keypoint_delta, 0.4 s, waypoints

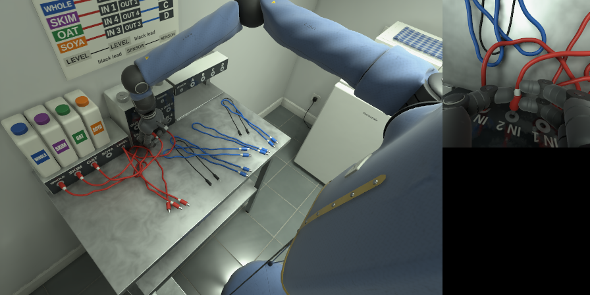R -195 861 734, 6 98 19, -59 18 -79, 6, tips 0 -15 158, 15 14 160, -15 15 160. Base. Camera 898, 8 77 63, 100 -10 0

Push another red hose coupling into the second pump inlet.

R492502507496501497504499507t500508494i500492496m500491496 B500500500
